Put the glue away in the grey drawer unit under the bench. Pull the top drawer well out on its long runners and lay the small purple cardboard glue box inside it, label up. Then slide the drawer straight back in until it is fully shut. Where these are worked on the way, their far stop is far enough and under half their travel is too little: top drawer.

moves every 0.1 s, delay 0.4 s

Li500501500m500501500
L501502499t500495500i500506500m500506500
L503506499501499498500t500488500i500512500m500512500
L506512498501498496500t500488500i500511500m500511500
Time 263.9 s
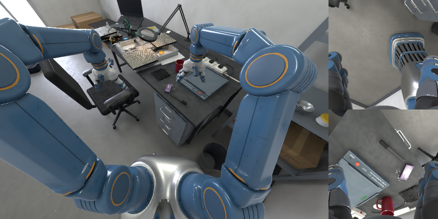C556 R539602371500600500401500510115t500428616i515570617m485570617e560537297 L434600354501600500600499491115t500572616i515429617m485429617e433524280

R500499499 L509520497501497495500t500490499i500511499m500511499
L513528497502497493500t500490499i500511499m500511499
L516533497503496492500t500489500i500511500m500511500
L518537497504495490500t500488500i500512500m500512500
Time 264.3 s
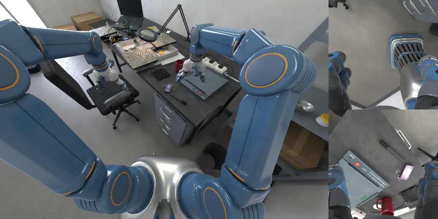C556 R539602371500600500401500510115t500428616i515570617m485570617e560537297 L435602354503600501600497492104t500564617i515438618m485438618e433524279

L520541497504494489500t500488500i500512500m500512500
L520543498504494488500t500488500i500511500m500511500
L520542498504494488500t500497500i500503500m500503500
L520541498504494488500t500491498i500508499m500508499
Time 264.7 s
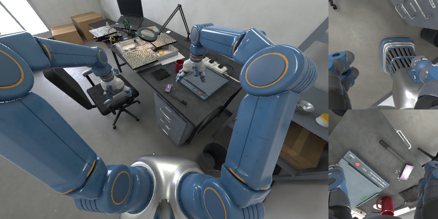C556 R539601371500600500401500510115t500428616i515570617m485570617e560537297 L442618352515599506599485498076t500551616i515452617m485452617e432526282

L520539499504494487500t500499500i500501500m500501500
L520538500504494487500t500492499i500506499m500506499
L520538501504493488500t500488497i500510498m500510498
L520536502504493488500t500501500i500500501m500500501
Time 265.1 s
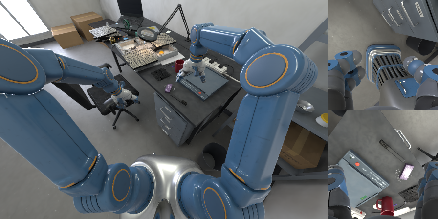C556 R539602371500600500401500510115t500428616i515570617m485570617e560537297 L450634352530595512595470505060t500542616i515460617m485460617e430529287

L519534502504494487500t500504501i500497501m500497501
L518532502505494487500
L517530503505494488500
L517529504504494488500
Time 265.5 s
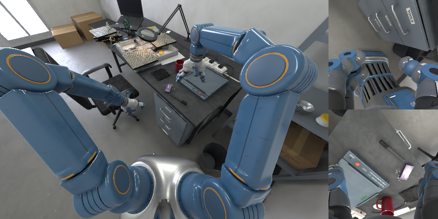C556 R539602371500600500401500510115t500428616i515570617m485570617e560537297 L459651352545587520587452512043t500533614i515467616m485467616e422539296

L518528505504493487500
L518527506505493487500
L517526507505494487500
L517524508505493487500
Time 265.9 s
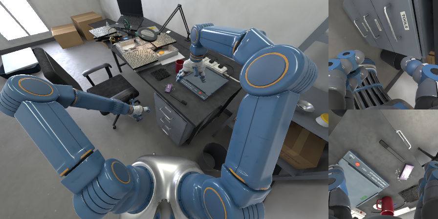C556 R539601371500600500401500510115t500428616i515570617m485570617e560537297 L468667353559575530574435517053t500538616i515463617m485463617e402566301

L516524508505493488500
L515523508505493488500
L516523508504493487500
L516521509504494488500
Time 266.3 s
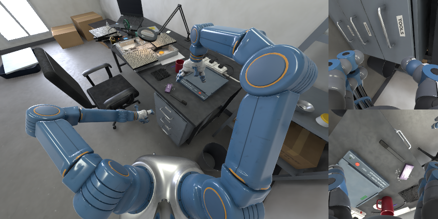C556 R539601371500600500401500510115t500428616i515570617m485570617e560537297 L475677355568562539561423519054t500539616i515463618m485463618e392589298

L516519510505494488500
L515517509504494489500
L513514508504494490500
L511512508503495491500
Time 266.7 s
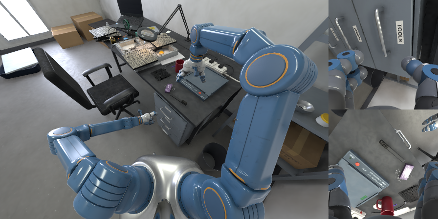C556 R539601371500600500401500510115t500428616i515570617m485570617e560537297 L482688359573547550543412520054t500539616i515462618m485463618e390620290

L510510507502496492500
L507507505502497494500
L503504502502498497500
L501501501501499498500
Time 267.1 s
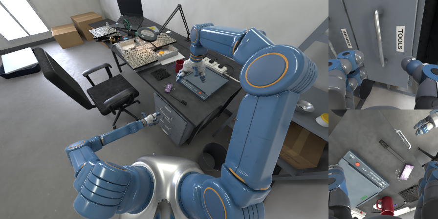C556 R539601371500600500401500510115t500428616i515570617m485570617e560537297 L489695363575532558527405517054t500539616i515462618m485463618e397642282

hold
hold
hold
hold
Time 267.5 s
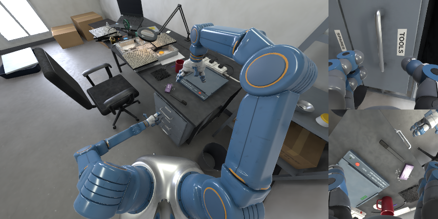C556 R539601371500600500401500510115t500428616i515570617m485570617e560537297 L491697365575524562519403515054t500539616i515462618m485463618e403652279

L503502503t500497500i500504500m500504500
L507504506t500491500i500509500m500509500
L512505509t500488500i500512500m500512500
L515506512t500495500i500503500m500503500
L516507513t500492498i500507498m500507498
L515508513t500496500i500505500m500505500
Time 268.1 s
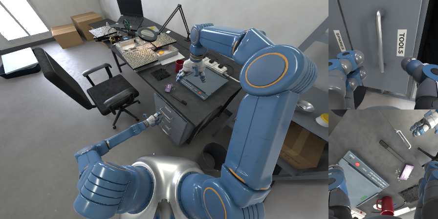C556 R539601371500600500401500510115t500428616i515570617m485570617e560537297 L492698366575524562518403515051t500537616i515464618m485464618e405652280

L514507513t500496499i500504499m500504499
L513505512t500490496i500508497m500508497
L510503509t500500501i500501500m500501500
L507502505t500496499i500504499m500504499
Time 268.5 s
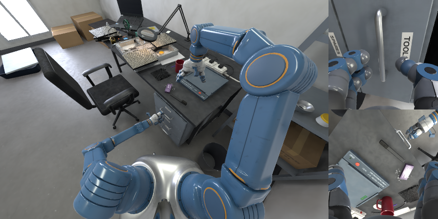C556 R539602371500600500401500510115t500428616i515570617m485570617e560537297 L498701371575524562518403515033t500528615i515472617m485472617e412655286

L504501502t500503502i500499502m500499502
L501500501t500499500i500501500m500501500
Lt500503501i500499501m500499501
hold
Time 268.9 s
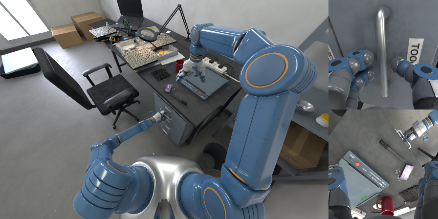C556 R539602371500600500401500510115t500428616i515570617m485570617e560537297 L503703376575524562518403515023t500523614i515477616m485477616e417656290

Lt500499501i500501501m500501501
Lt500496500i500504500m500504500
Lt500496500i500505500m500505500
Lt500495500i500505500m500505500
Lt500496500i500505500m500505500
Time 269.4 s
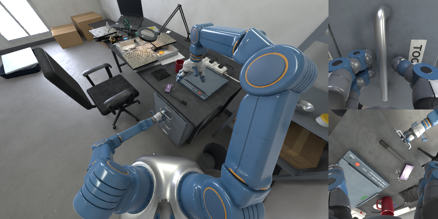C556 R539602371500600500401500510115t500428616i515570617m485570617e560537297 L504703376575524562518403516025t500524616i515477617m485477617e417657290

Lt500495500i500505500m500505500
Lt500495500i500506500m500506500
Lt500495500i500507502m500507502
Lt500495500i500507502m500507502
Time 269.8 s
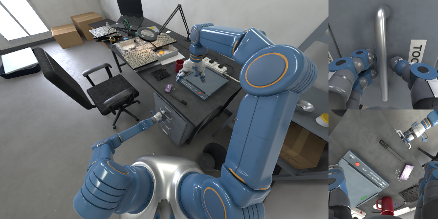C556 R539602371500600500401500510115t500428616i515570617m485570617e560537297 L504703376575524562518403516015t500519616i515482618m485482618e417657290

Lt500495500i500508500m500508500
Lt500495500
Lt500498499i500503499m500503499
Lt500493495i500507496m500508496
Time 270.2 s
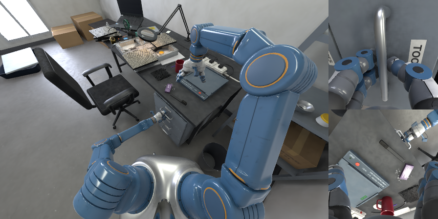C556 R539602371500600500401500510115t500428616i515570617m485570617e560537297 L504703376575524562518403516005t500514616i515487620m485487620e417657290

Lt500487489i500513492m500513492
Lt500484487i500516490m500516490
Li500513492
Lt500487490m500512493
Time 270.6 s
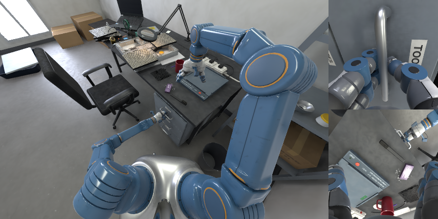C556 R539602371500600500401500510115t500428616i515570617m485570617e560537297 L504704376575524562518403516000t500512616i515490620m485490620e417657290

Li500511494
hold
L497498497
L495499495i500513492
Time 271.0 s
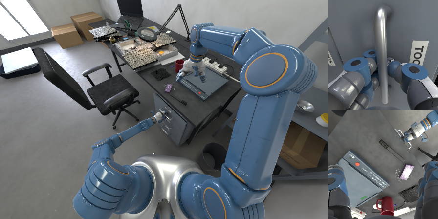C556 R539602371500600500401500510115t500428616i515570617m485570617e560537297 L504704376575524562518403516000t500508613i515494618m485494618e418657290

L493498493
L490498491
L487498489
L485498487
L483498486
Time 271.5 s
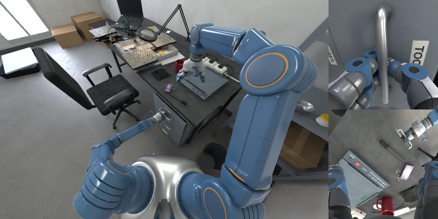C556 R539602371500600500401500510115t500428616i515570617m485570617e560537297 L503704375575524562518403516000t500508613i515494619m485494618e416657289

L482498484500500500500
L481498483
L481498482
L481498483
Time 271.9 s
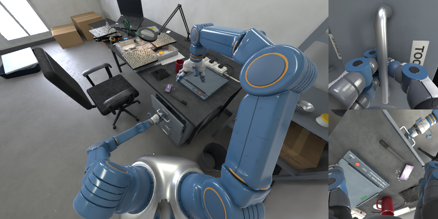C556 R539602371500600500401500510115t500428616i515570617m485570617e560537297 L498704371575524562518403516000t500508613i515494619m485494618e412656285

L481498483
L480499483e487495481
L479499483
L479498483
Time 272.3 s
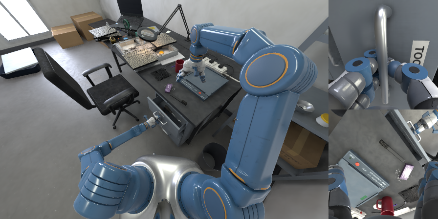C556 R539602371500600500401500510115t500428616i515570617m485570617e560537297 L490704364575524562518403516000t500508613i515494619m485494618e406654279

L480498483
L480498483
L480499482
L480499482
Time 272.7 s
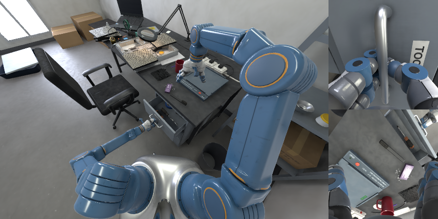C556 R539602371500600500401500510115t500428616i515570617m485570617e560537297 L480704357575524562518403516000t500508613i515494619m485494618e399652270

L480498482
L481498482
L481499482
L481499482
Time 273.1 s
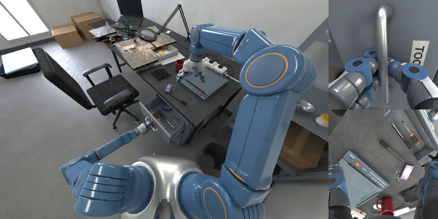C556 R539602371500600500401500510115t500428616i515570617m485570617e560537297 L472704350575524562518403516000t500508613i515494619m485494618e394648262

L481499483
L482499484
L484499485
L485498486
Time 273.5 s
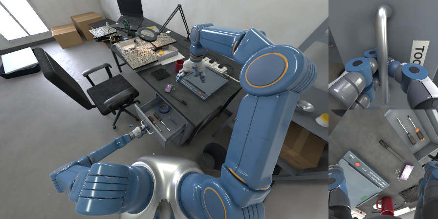C556 R539602371500600500401500510115t500428616i515570617m485570617e560537297 L463704343575524562518403516000t500508613i516494619m485494618e390644256

L486498487
L488498489
L491499491t500488492i499513492
L494499494
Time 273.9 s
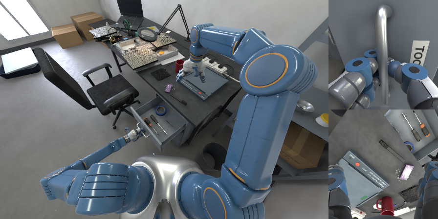C556 R539602371500600500401500510115t500428616i515570617m485570617e560537297 L456704337575524562518403516000t500508613i516494619m485494618e388641251

L496499496
hold
hold
hold
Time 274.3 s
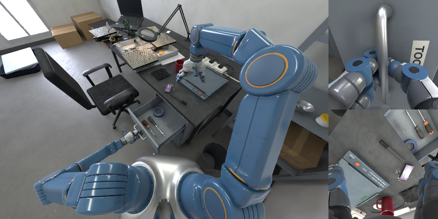C556 R539602371500600500401500510115t500428616i515570617m485570617e560537297 L453704334575524562518403516000t500509614i515494619m485494618e387639248

L495499495
L491499492
L489499490
L489499490
L489499490
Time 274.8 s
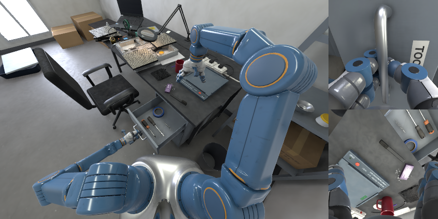C556 R539602371500600500401500510115t500428616i515570617m485570617e560537297 L452704333575524562518403516000t500509614i515494619m485494618e386638247

L489499491
L493499494
hold
hold
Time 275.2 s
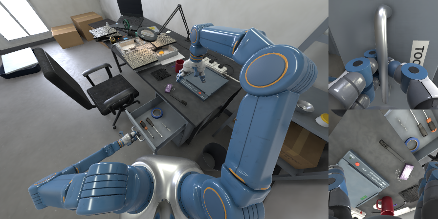C556 R539602371500600500401500510115t500428616i515570617m485570617e560537297 L447704329575524562518403516000t500508614i515494619m485494618e385636245

L496499497
L492499494
L490499493
L491499493
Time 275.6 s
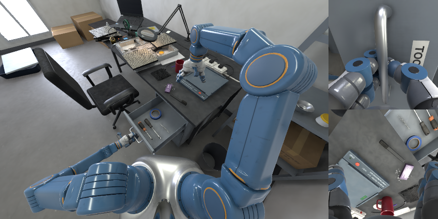C556 R539602371500600500401500510115t500428616i515570617m485570617e560537297 L445704328575524562518403516000t500508614i515494619m485494618e385635244

L491499493
L491499493
L494499495
hold
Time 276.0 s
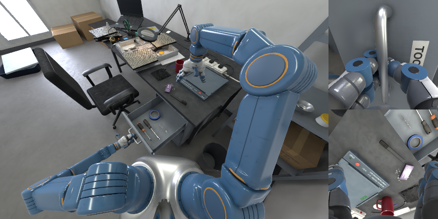C556 R539602371500600500401500510115t500428616i515570617m485570617e560537297 L442704325575524562518403516000t500508614i515494619m485494619e384634242

hold
L496499497e500500495
L493499494
L491499493
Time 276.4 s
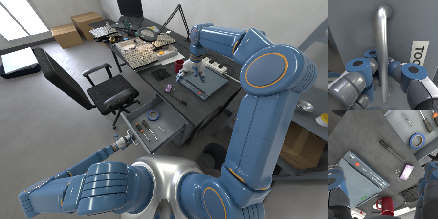C556 R539602371500600500401500510115t500428616i515570617m485570617e560537297 L440704324575524562518403516000t500508614i515494619m485494618e384633241

L492499493
L492499493
L492499493
L494499495i499514491
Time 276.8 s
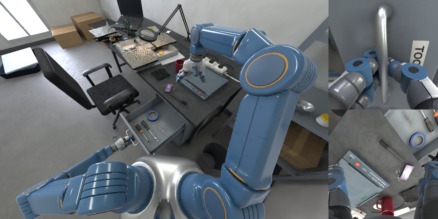C556 R539601371500600500401500510115t500428616i515570617m485570617e560537297 L438704322575524562518403516000t500508614i515494619m485494618e384633239

L497499497
hold
hold
L496499496
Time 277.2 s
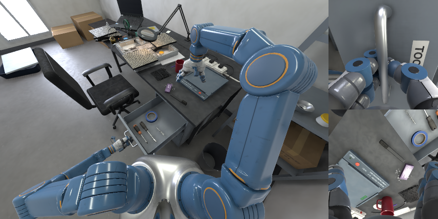C556 R539601371500600500401500510115t500428616i515570617m485570617e560537297 L436704320575524562518403516000t500508614i515494619m485494618e383631238

L493498494
L491499492
L491499492
L491499492
L492499492
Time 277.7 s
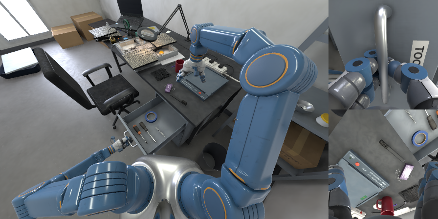C556 R539601371500600500401500510115t500428616i515570617m485570617e560537297 L435704319575524562518403516000t500508614i515494618m485494618e383631237

hold
L495499495
hold
hold
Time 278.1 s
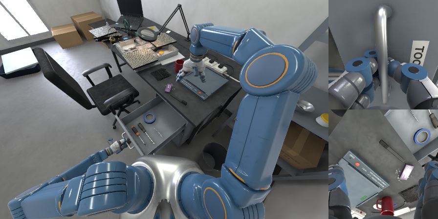C556 R539601371500600500401500510115t500428616i515570617m485570617e560537297 L431704316575524562518403516000t500509614i515494619m485494619e383630236

R497501502t500501500i500497500m500497500 L496499496
R492504506501501500500t500508500i500492500m500492500 L497499497
R485508513503502500500t500512500i500488500m500488500 L498499498
R480512518503502500500t500511499i500489499m500489499 L499499499
R476515523504502500500t500510499i500490499m500490499 L500499500
